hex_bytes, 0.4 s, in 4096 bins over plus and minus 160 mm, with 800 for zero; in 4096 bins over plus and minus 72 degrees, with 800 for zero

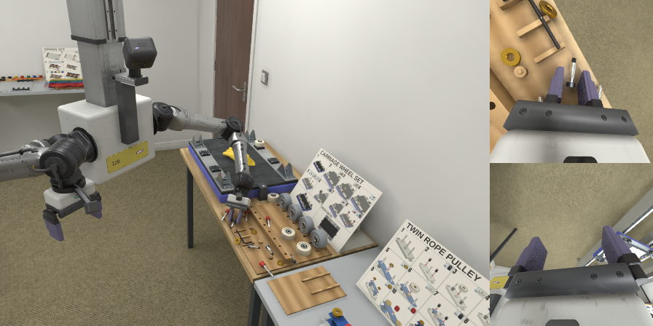R -370 533 662, 0 100 0, -51 0 -86, 94. L 17 910 1206, -18 78 -60, -96 0 28, 26. Base. Camera 932, 3 46 89, 100 -7 0

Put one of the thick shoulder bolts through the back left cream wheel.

8008008008008008000008048007FB800800800FFF800800800
